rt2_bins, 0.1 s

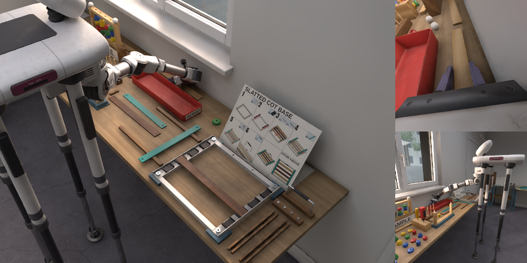R 852 287 15, 1 86 -51, 100 0 1, 37. Base. Camera -273 -1180 1310, 49 55 -68, 75 -66 0

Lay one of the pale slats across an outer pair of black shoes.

0 128 128 133 128 128 128 191 128 128 128
